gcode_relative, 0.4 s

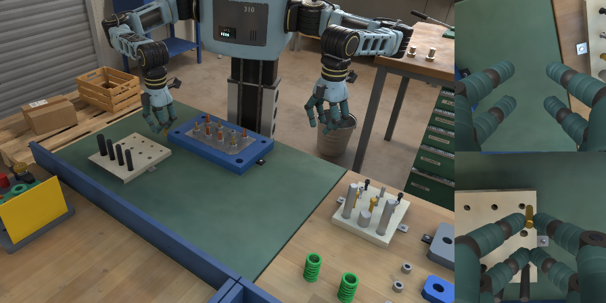R 518 -108 992, 1 0 -100, 32 95 0, 4, tips 19 -11 131, 19 9 131, -19 6 130, -19 -7 131. L 459 358 1067, 0 0 -100, 55 83 0, 27, tips 18 21 131, 19 -22 131, -19 -21 131, -19 21 131. Base. Camera 1346 405 1570, -77 -28 -57, -35 94 1

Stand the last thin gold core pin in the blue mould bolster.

T1 G91 G1 X-59.2 Y75.5 Z5.0 A0.0 B0.2 C-6.3 S0.0
T1 M100 (thumb) 0.0 3.2 -1.6
T1 M100 (index) 0.0 -5.2 -2.6
T1 M100 (middle) 0.0 -4.5 -2.0
T1 M100 (ring) 0.0 5.0 -2.6
T2 G91 G1 X-0.2 Y0.3 Z0.0 A0.0 B0.0 C0.0 S27.2
